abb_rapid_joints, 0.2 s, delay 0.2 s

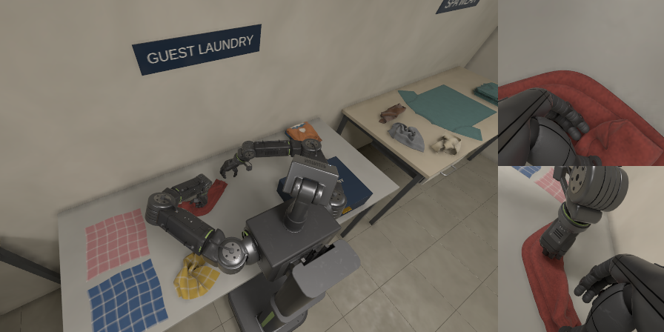R joints 84 30 -90 96 87 -51 -5, 518 10 151, 0 0 -100, 34 94 0, 37, tips 13 15 105, 18 64 105, 3 64 105, -11 65 102, -23 66 92. L joints 94 35 -124 96 79 -63 -50, 512 226 33, 35 66 -67, 28 61 74, 27, tips 13 -20 105, 17 -59 106, 4 -59 105, -10 -59 102, -23 -61 92. Torso joints 715. Base. Camera -147 306 1116, 54 -34 -77, -48 -88 5
T_ROB_R: MoveAbsJ [83.5,30.1,-89.6,95.9,87.3,-50.8,-5.5], vmax, fine, tool0;
T_ROB_R: g_MoveTo 36.8;
T_ROB_R: Set_thumb [13.0,14.6,104.6];
T_ROB_R: Set_index [17.5,63.7,105.2];
T_ROB_R: Set_middle [3.2,64.3,105.4];
T_ROB_R: Set_ring [-10.7,64.6,102.2];
T_ROB_R: Set_little [-23.4,66.0,91.9];
T_ROB_L: MoveAbsJ [94.1,34.7,-123.8,96.0,78.7,-63.4,-50.4], vmax, fine, tool0;
T_ROB_L: g_MoveTo 27.0;
T_ROB_L: Set_thumb [12.6,-19.5,104.9];
T_ROB_L: Set_index [17.4,-59.2,105.6];
T_ROB_L: Set_middle [3.6,-59.1,104.9];
T_ROB_L: Set_ring [-10.4,-59.2,101.7];
T_ROB_L: Set_little [-22.9,-60.9,92.1];
Set_torso [714.9];
Set_base [0.0,0.0,0.0];

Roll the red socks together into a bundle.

T_ROB_R: g_MoveTo 36.7;
T_ROB_R: Set_thumb [12.8,13.9,104.2];
T_ROB_R: Set_index [17.5,63.6,105.0];
T_ROB_R: Set_middle [3.3,63.5,105.3];
T_ROB_R: Set_ring [-10.6,65.0,102.0];
T_ROB_R: Set_little [-23.3,66.1,91.9];
T_ROB_L: MoveAbsJ [96.0,34.9,-122.1,98.1,80.8,-65.4,-49.3], vmax, fine, tool0;
T_ROB_L: g_MoveTo 38.4;
T_ROB_L: Set_thumb [12.6,-14.5,104.8];
T_ROB_L: Set_index [17.4,-65.1,105.6];
T_ROB_L: Set_middle [3.6,-64.6,105.9];
T_ROB_L: Set_ring [-10.4,-64.7,101.7];
T_ROB_L: Set_little [-22.9,-66.4,92.1];
Set_base [0.0,0.1,0.0];
